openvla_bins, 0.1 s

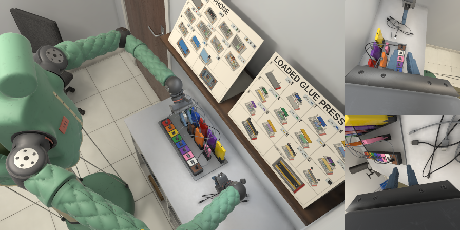R 226 343 1539, -31 -2 95, 45 88 17, 23. L 80 39 1521, 35 90 25, -88 41 -25, 23. Base. Camera 1625, -3 -54 -84

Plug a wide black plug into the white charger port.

133 131 128 119 127 158 53 129 142 120 129 130 132 54 128 128 128
